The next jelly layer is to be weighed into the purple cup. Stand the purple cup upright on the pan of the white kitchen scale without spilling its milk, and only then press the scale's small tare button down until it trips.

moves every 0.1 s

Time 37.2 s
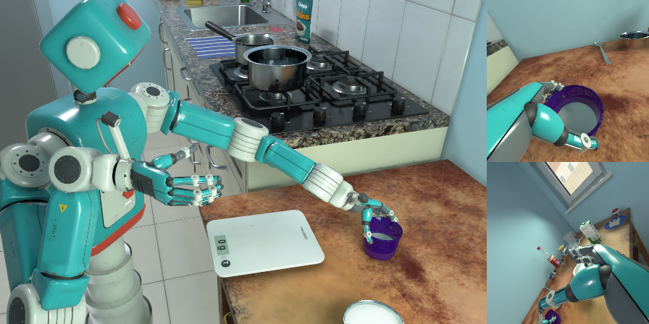C531 R488572368589493545545513412064t510492581i514569582m503570583r492570580l481569568e432619350 L570642416540577450421500439063t511509580i514429580m503431582r491432580l481434569e501611459

Lt498489502i500506502r501507501
Lt497490502i500507502
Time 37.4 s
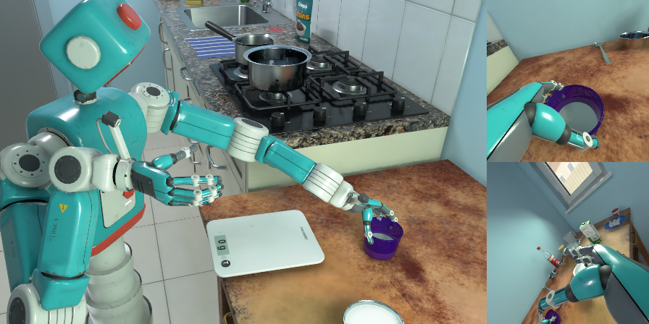C531 R488572368589493545545513412064t510492581i514569582m503570583r492570580l481569568e432619350 L570642416540577450421500439063t512509580i514428580m502431582r491433580l481434569e501611459

Lt496490501
hold
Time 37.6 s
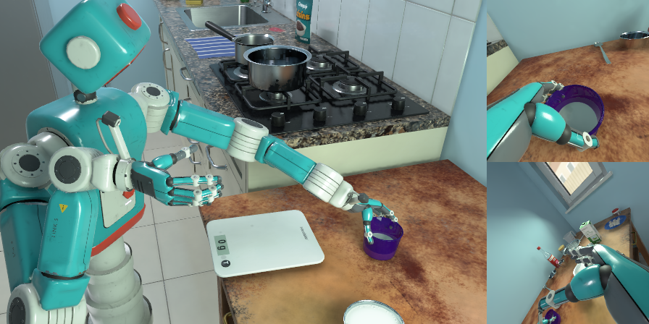C531 R488572368589493545545513412064t510492581i514569582m503570583r492570580l481569568e432619350 L570642416540577450421500439063t511508581i514428580m502431582r492433580l481434569e501611459

L498497500
L498489501499503500500t496492501r501507501e503493502
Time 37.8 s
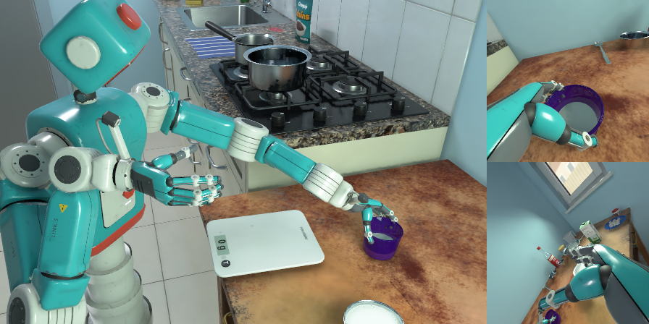C531 R488572368589493545545513412064t510492581i514569582m503570583r492570580l481569568e432619350 L570642416540577450421500438063t511507581i514428580m502431582r492433580l481434569e501611459

L498479501499506500500
L494469502500510500500t495493501m501514500
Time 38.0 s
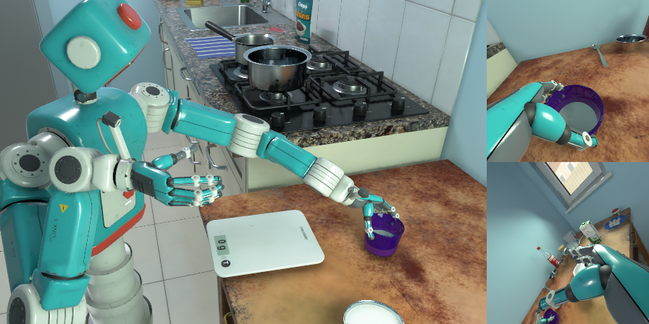C531 R488572368589493545545513412064t510492581i514569582m503570583r492570580l481569568e432619350 L570638416537576448419500442063t511507581i514428580m502431582r492433580l481434569e502609461

L487464502500513500500
L473470502500516500500
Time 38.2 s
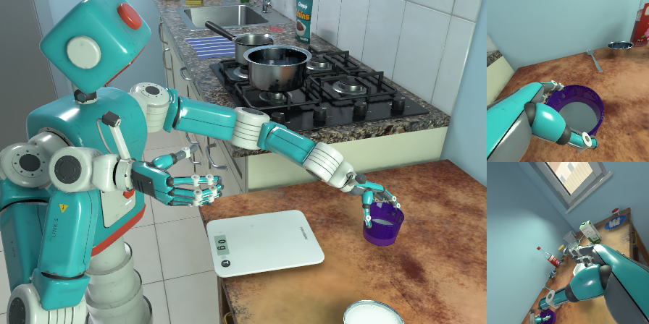C531 R488572368589493545545513412064t510492581i514569582m503570583r492570580l481569568e432619350 L567631416533577445414500449063t510508581i514428580m503431582r492433580l481434569e502606465

L459481503500518500500
L449490504500518500500
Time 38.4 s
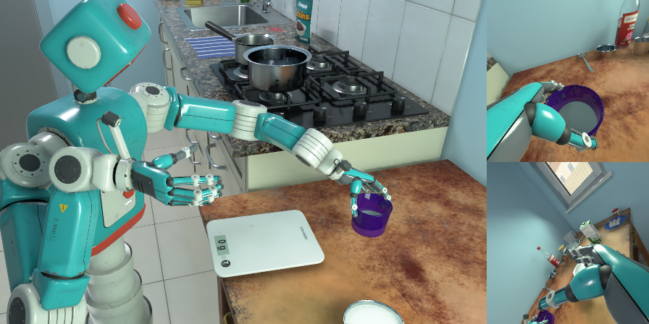C531 R488572368589493545545513412064t510492581i514569582m503570583r492570580l481569568e432619350 L560627417525577441408500461063t510508581i514428580m503431582r492433580l481434569e501605473

L444496504500517500500e488495535
L443499503500517500500t497492501i499508502e487493532
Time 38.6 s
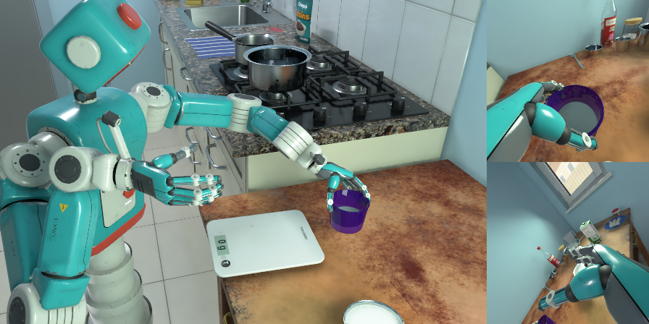C531 R488572368589493545545513412064t510492581i514569582m503570583r492570580l481569568e432619350 L548626418518577438404501472063t510509581i514428580m503431582r492433580l481434569e498604481

L443500503500517500500
L443500503500517501500
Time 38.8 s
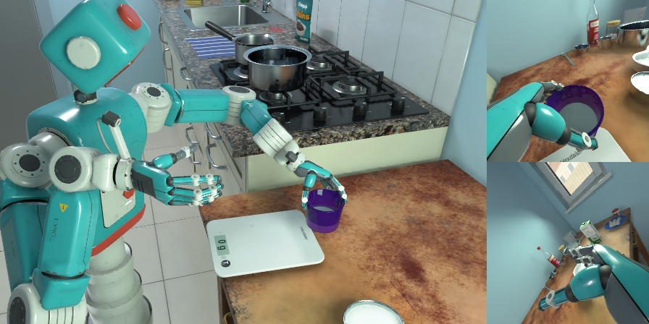C531 R488572368589493545545513412064t510492581i514569582m503570583r492570580l481569568e432619349 L536626418511577437401501484063t510508581i514429580m503431582r492433580l481434569e495603488

L444501503500517501500
L450505502500516500500
